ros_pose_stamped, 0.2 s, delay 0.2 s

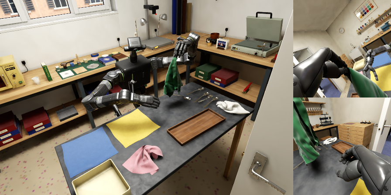R 531 -151 152, -15 70 -70, 88 42 23, 26, tips 15 26 125, 21 67 126, 4 67 125, -12 68 122, -27 70 110. L 508 64 413, 17 -68 -71, -17 69 -70, 0, tips 17 -39 125, 23 -52 126, 6 -47 126, -13 -47 122, -27 -49 109. Base. Camera 1319 -738 823, -70 46 -54, 59 80 -8
right_pose: {position: {x: 0.5314, y: -0.1510, z: 0.1518}, orientation: {x: -0.452, y: -0.803, z: -0.291, w: 0.258}}
right_gripper: {position: 0.0259}
right_thumb: {thumb_x: 0.0150, thumb_y: 0.0263, thumb_z: 0.1246}
right_index: {index_x: 0.0207, index_y: 0.0669, index_z: 0.1257}
right_middle: {middle_x: 0.0043, middle_y: 0.0674, middle_z: 0.1251}
right_ring: {ring_x: -0.0124, ring_y: 0.0678, ring_z: 0.1218}
right_little: {little_x: -0.0272, little_y: 0.0701, little_z: 0.1096}
left_pose: {position: {x: 0.5080, y: 0.0642, z: 0.4128}, orientation: {x: -0.111, y: 0.918, z: -0.378, w: 0.045}}
left_gripper: {position: 0.0000}
left_thumb: {thumb_x: 0.0175, thumb_y: -0.0394, thumb_z: 0.1255}
left_index: {index_x: 0.0229, index_y: -0.0522, index_z: 0.1263}
left_middle: {middle_x: 0.0064, middle_y: -0.0474, middle_z: 0.1256}
left_ring: {ring_x: -0.0125, ring_y: -0.0470, ring_z: 0.1220}
left_little: {little_x: -0.0272, little_y: -0.0489, little_z: 0.1095}
base: {forward: 0.0000, left: 0.0000, turn_left: 0.000}

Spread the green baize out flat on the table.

right_pose: {position: {x: 0.5472, y: -0.1315, z: 0.1532}, orientation: {x: -0.512, y: -0.721, z: -0.336, w: 0.323}}
right_gripper: {position: 0.0260}
right_thumb: {thumb_x: 0.0153, thumb_y: 0.0266, thumb_z: 0.1247}
right_index: {index_x: 0.0207, index_y: 0.0671, index_z: 0.1257}
right_middle: {middle_x: 0.0043, middle_y: 0.0675, middle_z: 0.1259}
right_ring: {ring_x: -0.0124, ring_y: 0.0677, ring_z: 0.1218}
right_little: {little_x: -0.0271, little_y: 0.0700, little_z: 0.1096}
left_pose: {position: {x: 0.5052, y: 0.0701, z: 0.4157}, orientation: {x: -0.010, y: 0.924, z: -0.381, w: 0.003}}
left_thumb: {thumb_x: 0.0197, thumb_y: -0.0780, thumb_z: 0.1050}
left_index: {index_x: 0.0182, index_y: -0.0295, index_z: 0.1156}
left_middle: {middle_x: 0.0048, middle_y: -0.0376, middle_z: 0.1202}
left_ring: {ring_x: -0.0125, ring_y: -0.0476, ring_z: 0.1220}
left_little: {little_x: -0.0270, little_y: -0.0497, little_z: 0.1094}
